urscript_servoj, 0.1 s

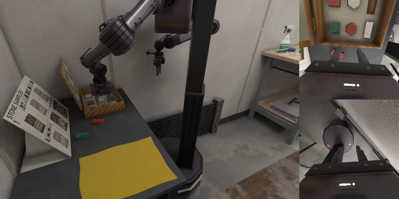R joints -55 12 -9 129 1 -74 14, 174 -196 917, 0 0 -100, 0 -100 0, 44. L joints 24 63 -59 100 -53 -25 58, 379 281 900, 10 -12 -99, -76 -65 0, 50. Torso joints 931. Base. Camera -116 992 1393, 25 -83 -50, -96 -29 -1
servoj([-0.9515, 0.2042, -0.1520, 2.2572, 0.0181, -1.2858, 0.2364]) # right
rq_move(152) # right
servoj([0.4222, 1.0928, -1.0308, 1.7493, -0.9289, -0.4424, 1.0186]) # left
rq_move(139) # left
set_torso([0.931])
set_base([0.000, 0.000, 0.0000])

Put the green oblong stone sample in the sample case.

servoj([0.4411, 1.1311, -1.0170, 1.6489, -0.9690, -0.3721, 0.9444]) # left
rq_move(56) # left
